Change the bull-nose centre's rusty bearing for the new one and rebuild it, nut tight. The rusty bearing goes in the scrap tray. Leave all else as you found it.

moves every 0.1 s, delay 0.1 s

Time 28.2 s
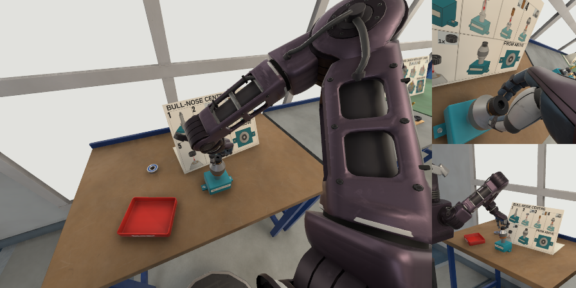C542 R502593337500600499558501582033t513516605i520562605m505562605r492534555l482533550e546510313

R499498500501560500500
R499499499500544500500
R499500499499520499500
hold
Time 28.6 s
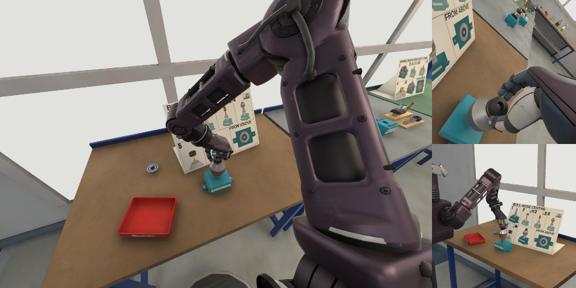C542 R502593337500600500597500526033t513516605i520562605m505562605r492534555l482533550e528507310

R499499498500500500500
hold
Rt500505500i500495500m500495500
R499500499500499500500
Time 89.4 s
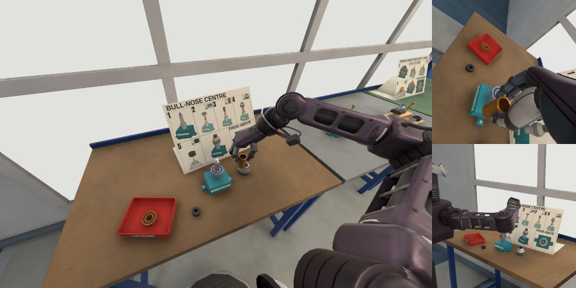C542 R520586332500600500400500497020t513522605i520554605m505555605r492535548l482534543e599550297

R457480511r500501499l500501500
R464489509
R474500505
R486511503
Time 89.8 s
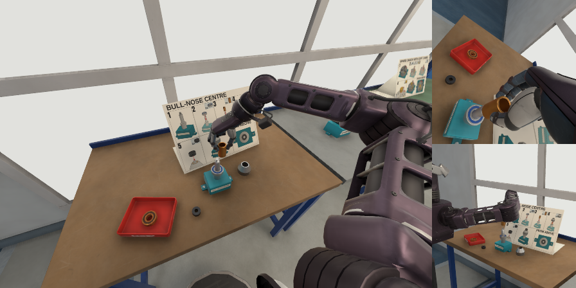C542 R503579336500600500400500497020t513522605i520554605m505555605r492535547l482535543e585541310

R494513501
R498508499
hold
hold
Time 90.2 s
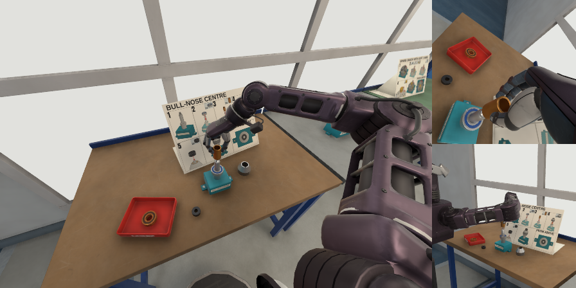C542 R501583337500600500400500498020t513522605i520554605m505555605r492535547l482535543e584542311

hold
hold
hold
R500500499
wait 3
R499504499
R499509499
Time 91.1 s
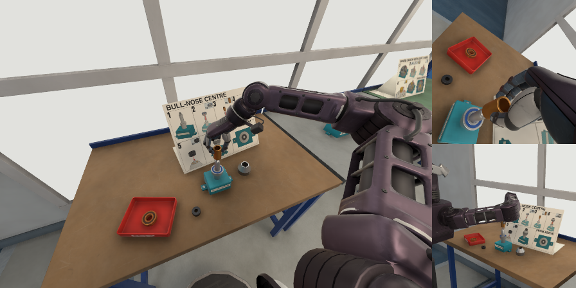C542 R502583337500600500400500498020t513522605i520554605m505555605r492535547l482535543e584542311

R500513499
R500515499
R499517498
R499519498
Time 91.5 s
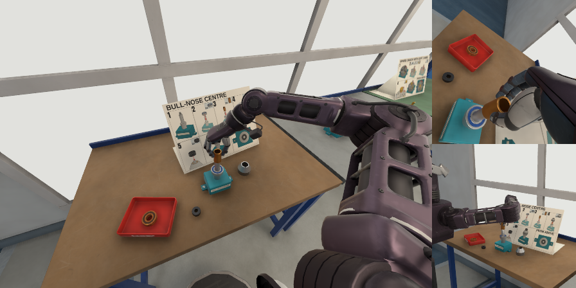C542 R502588337500600500400500498020t513522605i520554605m505555605r492535547l482535543e585544311

R499519499
R500519499
R500516499e500501500
R499511499e500500500
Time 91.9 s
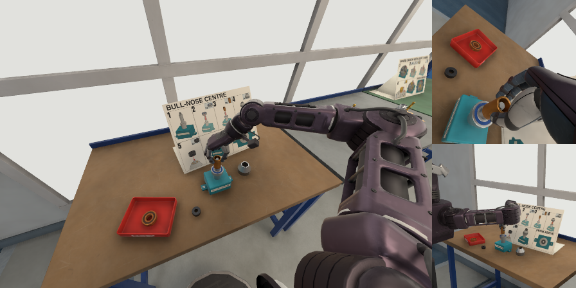C542 R502596337500600500400500498020t513522605i520554605m505555605r492535547l482535543e585547312

R499505499
hold
hold
Rt501508498i499496499m500496498
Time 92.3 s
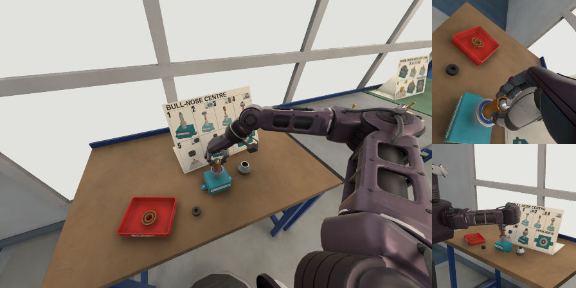C542 R502599337500600500400500498020t513522605i520554605m505555605r492535547l482535543e584547312

Rt501500500i500499500m500499500
Rt500498500i500502500m500502500
R500498499t500496500i500504500m500504500
R500491499t500490500i500511500m500511500r500500501l500500501
R499481499t500479500i500522500m500523500r500498503l500498504
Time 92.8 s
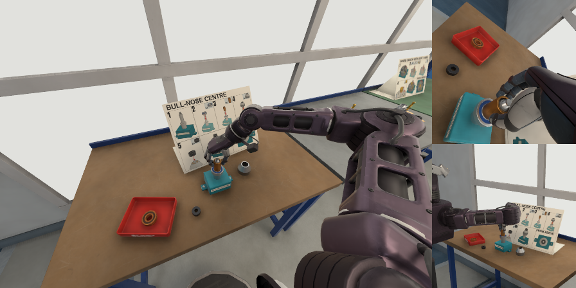C542 R502598337500600500400500498030t513517605i520559605m505560605r492535547l482535543e585547312

R499470500500502500500t500480500i500522500m500522500r500499505l500499503
R501465501500503500500m500514499l501498504
R509471504500503499500r500500502l501499503
R518483509500503499500r500500502
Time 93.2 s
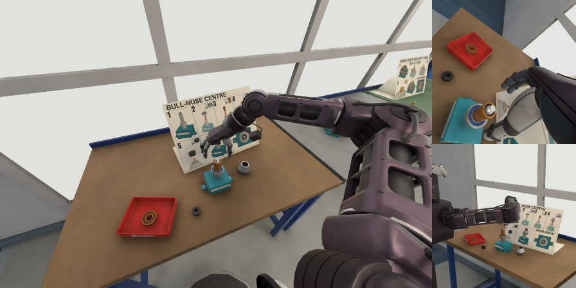C542 R503586338500600500400500501071t513498605i520581605m505581605r492534552l482533548e586544310

R529498515500503500500
R538509521500504500500r500500502l500500501
R542516523500504500500l500500501e517510485
R541521523500504500500r500500502l500500501
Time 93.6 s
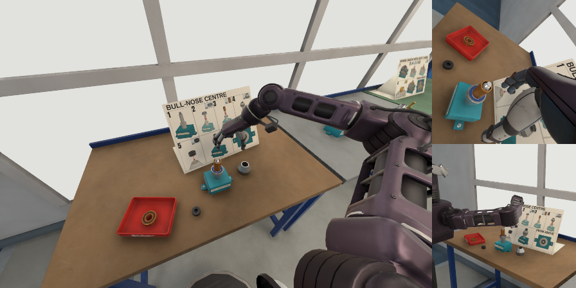C542 R517588346500600500400500506071t513497605i520581605m505581605r492534554l482533549e592547305

R536530519500504499500
R530539516500504499500
R521545511501504499500
R513547507501504500500
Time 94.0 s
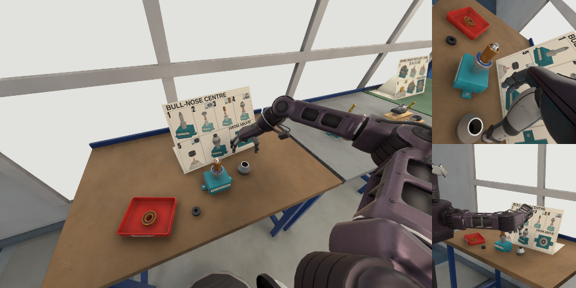C542 R529600352500600500401500511071t513497605i520581605m505581605r492534555l482533550e595551302

R506540503500504500500
R502529500
R500516499
hold
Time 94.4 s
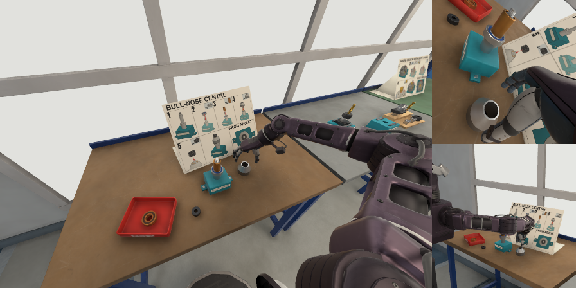C542 R532615353500600499401500515071t513497605i520581605m505581605r492534555l482533550e595556302

hold
hold
hold
R498508500
R498516500
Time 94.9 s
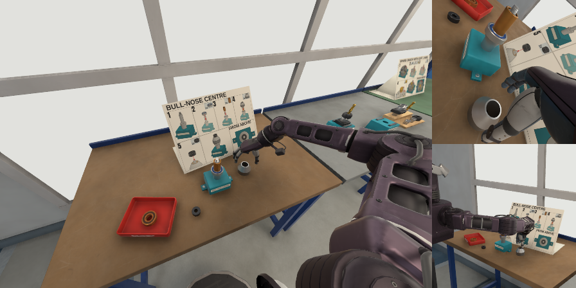C542 R532617354500600500401500515071t513497605i520581605m505581605r492534555l482533550e595556303

R498522500e497503504
R499522499e497503503
R499519499e497503503
R500515499
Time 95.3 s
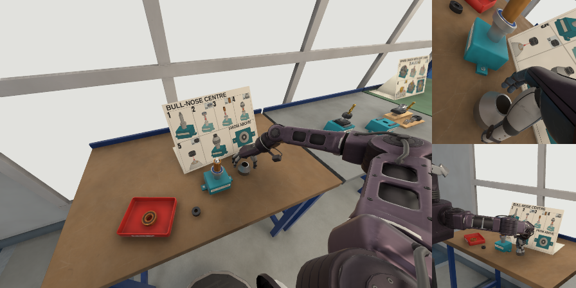C542 R532626354500600500401500515071t513497605i520581605m505581605r492534555l482533550e593558305

R499508499
hold
R499500499
hold
hold
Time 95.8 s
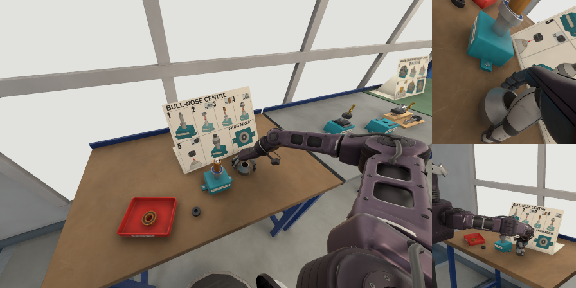C542 R532628354500600500401500515071t513497605i520581605m505581605r492534555l482533550e593559305

Rt500504500i500495500m500494500
hold
Rt500504500i500495500
Rt500504500i500495500m500495500
Rt500504500i500495500m500495500
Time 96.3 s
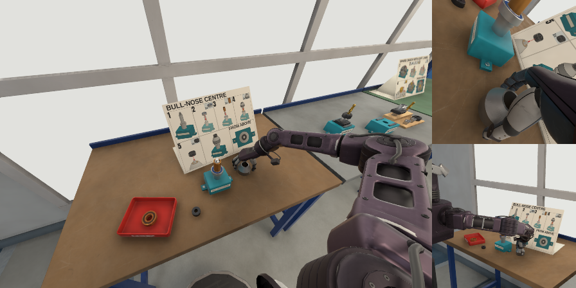C542 R532628354500600500401500515062t513501605i520576605m505576605r492534555l482533550e593559305

Ri500495500m500495500
Rt500504500i500495500m500495500
Ri499500500m501500500
Rt500503500i500498500m500498500
Rt501515499i499492500m500492499r500500498l500500499
Rt501526497i499486499m500486498l500500498
Rt502530495i499484498m500484497r500500497l501500498
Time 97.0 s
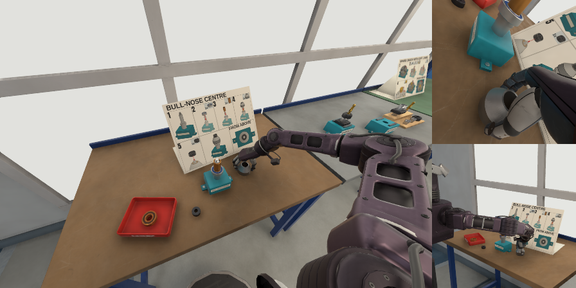C542 R532628354500600500401500515051t513507605i520571606m505571605r492534554l482533549e593559305

R500494499t502531494i499483497m500483496l501500498
R500485499r500500498l501500498
R499471500501500500500i498484498r500500498
R498457499r500500498l500500498
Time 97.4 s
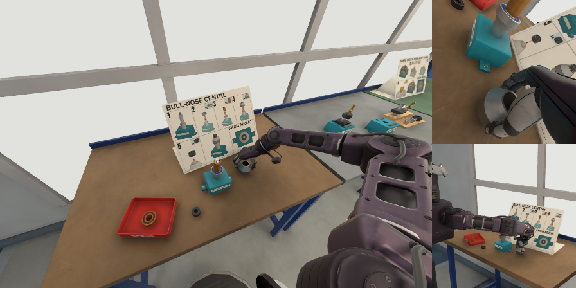C542 R532625353500600499401500515050t513506605i521569605m505570605r492534552l483533547e593558304

R497448498
R496443497r499500498l500500498
R491443494
R483446490e499483499
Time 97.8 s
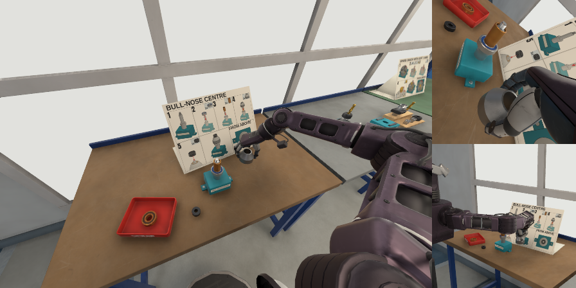C542 R531605353500600500401500515050t513507605i520570605m505570605r492534550l482533545e596554302

R474452485r500501498l500501499e495484504
R466460481e492485507
R460470477
R456477474
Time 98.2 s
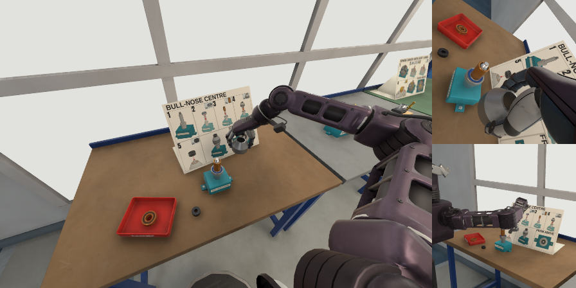C542 R518586346500600500401500515050t513507605i520570605m505570605r492535548l482534544e593546304

R457485475
R463492479
R474502485
R485512490e494499505
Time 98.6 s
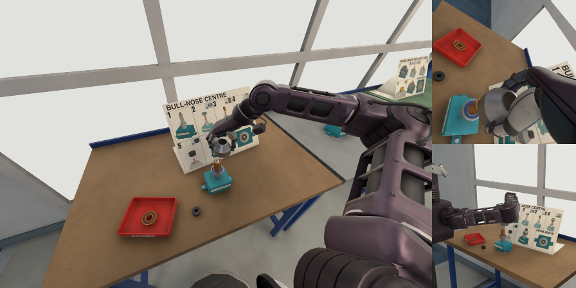C542 R504582338500600500401500515050t513507605i520570605m505570605r492535548l482534544e588543308

R494514495e497500502
R498507497
hold
R499498499
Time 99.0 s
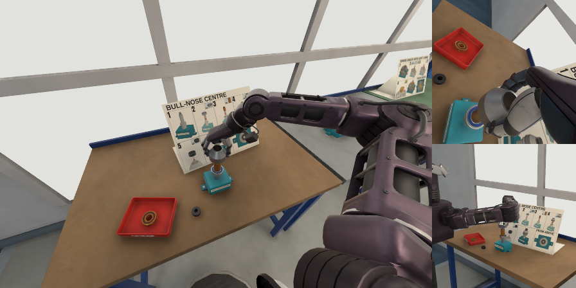C542 R502587336500600500401500515050t513507605i520570605m505570605r492535548l482534544e586543310

hold
R499499499
R499503499
R499508498
R500511498
R500513499
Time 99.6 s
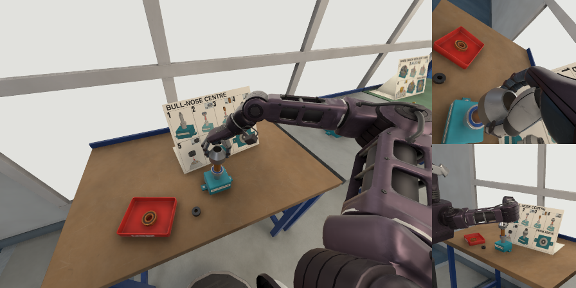C542 R502589337500600500401500515050t513507605i520570605m505570605r492535548l482534544e586543310

R499516499
R499518499
R499518498
R500517498
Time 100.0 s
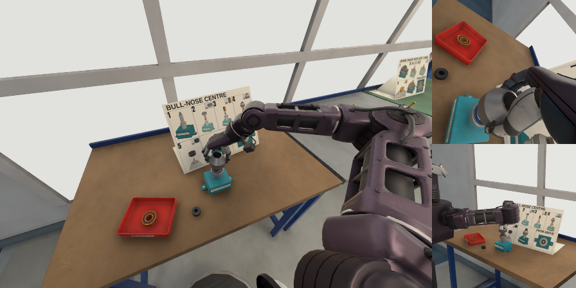C542 R502596337500600500401500515050t513507605i520570605m505570605r492535548l482534544e586546310

R500514498
R500510499
R499504499
hold
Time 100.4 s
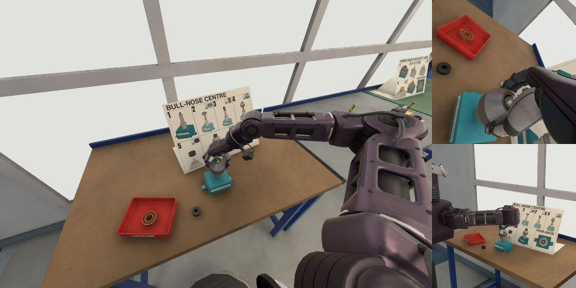C542 R502603337500600500401500515050t513507605i520570605m505570605r492535548l482534544e586549311

hold
R499501499t501516499i500492500m500492499
Rt501500500i500499500m500499500
R500500499t500498500i500502500m500502500
R500498499t500496500i500504500m500504500
R500491498t500494500i500508500m500508500r500500501l500500501
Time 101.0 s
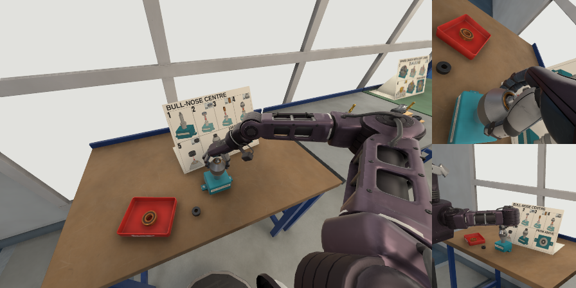C542 R502603337500600500401500515054t513504605i520571606m505571605r492535548l482534544e586549311

R499481498t500496500m500507500r500498503l500499503
R499470499500497500500t500499500i500504500m500504500r500499505
R499462499500495500500l500499505e499485498
R497464497500495500500r500500502
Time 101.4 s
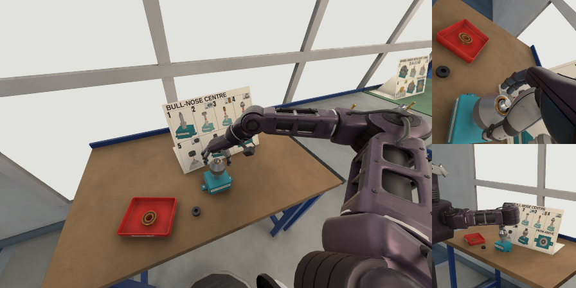C542 R502596337500600500401500513066t513500605i520578606m505578605r492533550l482533546e586547311

R495473493500495500500r500500502
R491490486500495499500
R486506478500495499500r500500502
R481520471500495500500
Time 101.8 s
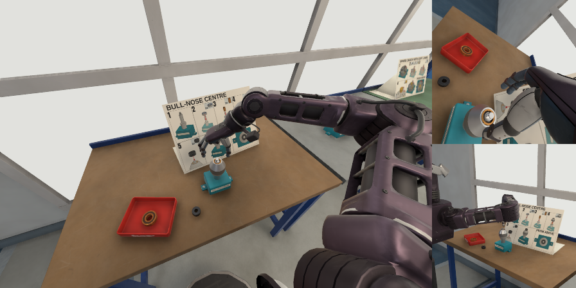C542 R500586334500600500400500506065t513500605i520579606m505578605r492533554l482533549e585542311

R478527466500493500500
R477531464499492500500r500500501
R477531464500492500500
R478535467500492501500e477508515
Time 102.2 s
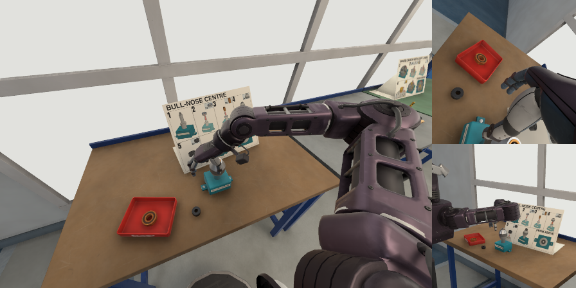C542 R492596321501600500400501497065t513500605i520579606m505578605r492533555l482533550e580544315

R481538471500492501500e476511515
R486543477500493500500
R490544484500493500500
R494538491500495500500
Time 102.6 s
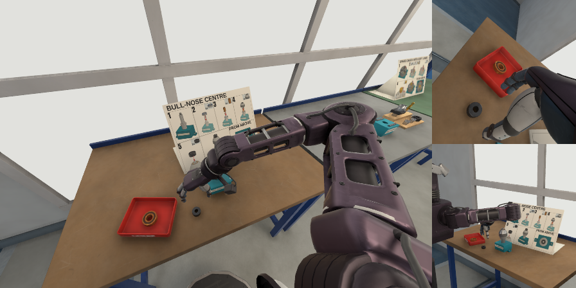C542 R485612310501600500401501486065t513500605i520579606m505578605r492533555l482533550e571549321

R498528496500496501500
R500515498
hold
hold
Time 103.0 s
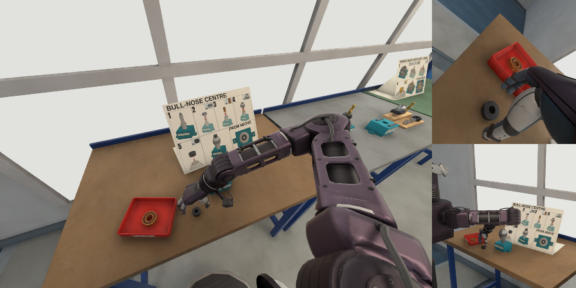C542 R483624307500600500402500480065t513500605i520579606m505578605r492533555l482533550e567557323

hold
R499503500t500510500i500490500m500490500
R500507500t500506500i499498500m500497499
R500510499t500502500i500498500m500497500
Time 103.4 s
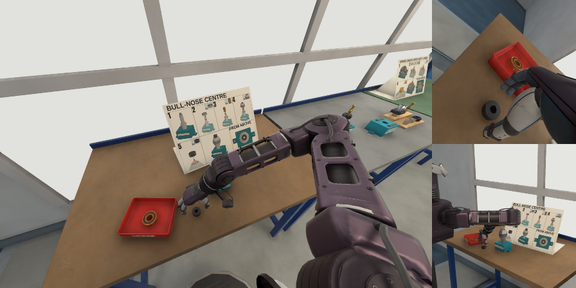C542 R483625308500600500402500480056t513505605i520574606m505574606r492533555l482533550e567557323

R500510499t500502500i500497500m500496500
R499509500i500497499
R499509499i500497500
Rt500502500i500497500
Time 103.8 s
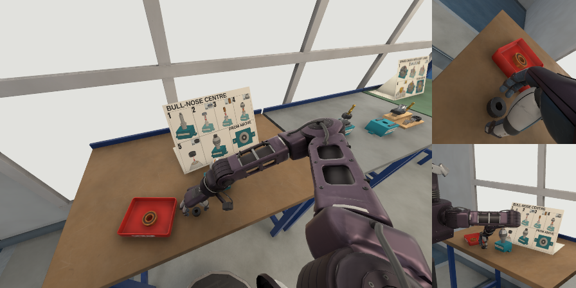C542 R484629308500600500402500480050t513508605i520571605m505569605r492533555l482533550e567560323

Rt500506499i500496500m500496499
Rt501518498i499490499m500491498r500500498l501501498
Rt500503500i500498500m500498500r500501500l501500500
Rt499496500i500502500m500503501
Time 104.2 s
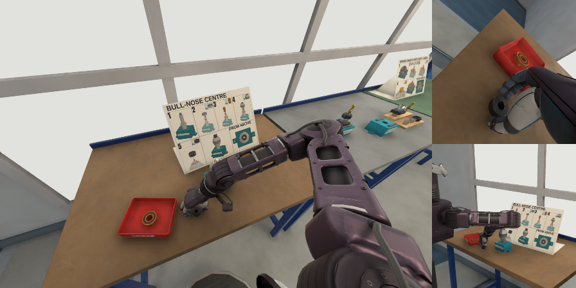C542 R484630307500600500402500480033t513518604i520564605m505563604r492533554l482533549e567561323

Rt499502500i500496500m500497501r500500501
Rt500504500i500495500m500496500l500500501
Rt500505500m500495500
Rt500504500i500495500m500495500
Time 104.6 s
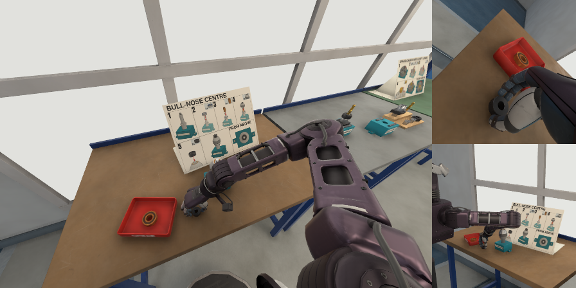C542 R484630307500600500402500480030t513518604i520562605m505561605r492534555l482533550e567561323

Rt500504500i500495500m500495500
Ri500495500m500495500
Rt500500499i500499500m500499500
Rt500506499i500498500m500497499
Rt501512497i499496499m500495498r500500498l500500498
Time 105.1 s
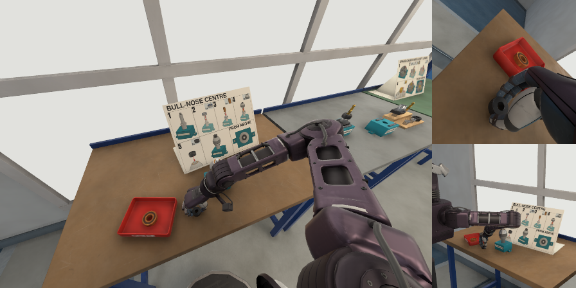C542 R484630307500600500402500480026t513520604i520558606m505558606r492534555l482533550e567561323

Rt501516496i499493498m500493497
R499496499r500500497l501500498
R499487499t501515496i499493498m500492497l501500498
R499475500r500500498
R500463500r500500498l500500498
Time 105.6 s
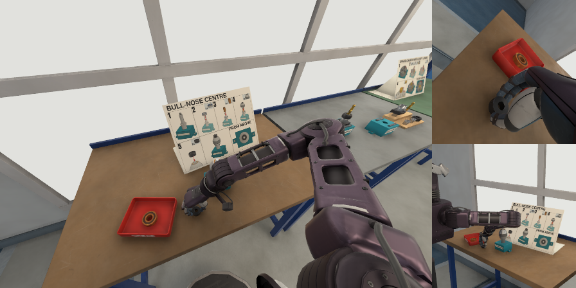C542 R484628307500600500402500480024t513521604i520557605m505558605r492533553l483533548e567559323

R502454503r500500498l500500498e508467495
R504450506e510467492
R508450512r500500498l500500498
R512453519
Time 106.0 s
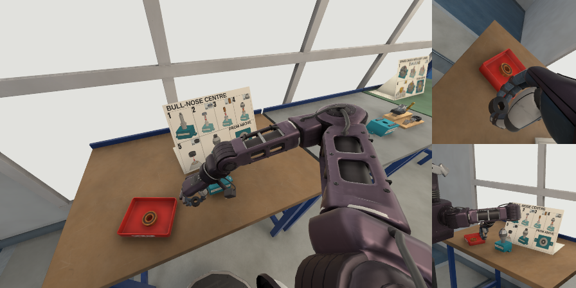C542 R485608310500600501402500480024t513521604i520557605m505558605r492533550l482533545e572545320

R516458526
R519464532r500501499l500501499
R522469536
R523474538500500499500
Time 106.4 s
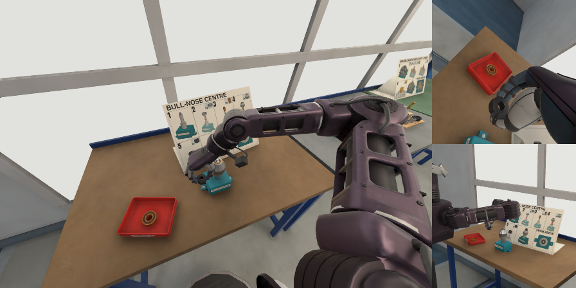C542 R492591321499600500402499480024t513521604i520557605m505558605r492534549l482533544e580543315

R522480535
R518489529r499501499l500501499
R513500520
R507511511
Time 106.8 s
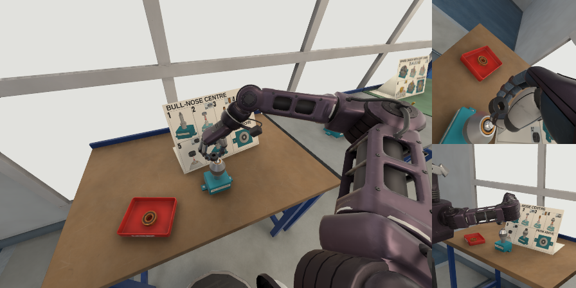C542 R500585333500600500402500480024t513521604i520557605m505558605r492534548l482534543e582543313

R502514504
Rr500501499
hold
hold
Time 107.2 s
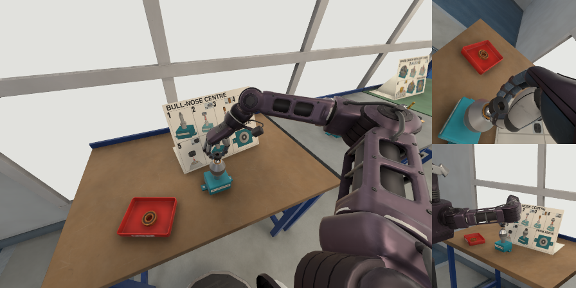C542 R502589337500600500402500480024t513521604i520557605m505558605r491535547l482535543e582545313

R499503499e501498499
R500506499
R500508499
R499507499500501500500
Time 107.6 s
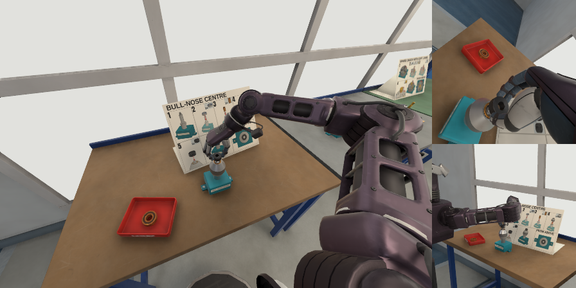C542 R502590337500600500402500480024t513521604i520557605m505558605r491536547l482535542e582545313

R499504499500506500500
R499501499500514500500
R499500499500528500500
R500500499500541500500
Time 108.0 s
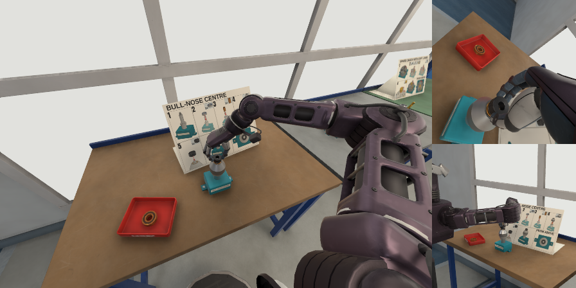C542 R502592337500600500400500501024t512521604i520557605m505558605r491536547l482535542e585545311

R500500499500549500500
R499501499500551500500e502489496
R499500499500552500500
R499500499501553500500
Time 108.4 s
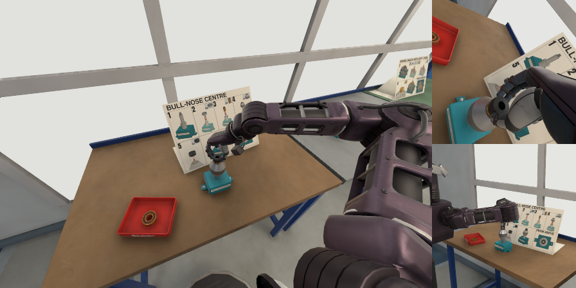C542 R502592337500600499423501564023t512522604i520557605m505558605r491536547l482535542e586541310

R499500500501555500500e471483517
R499500499500554500500e458467517
R499500499500554499500e446450513
R499500499500554499500e436443506
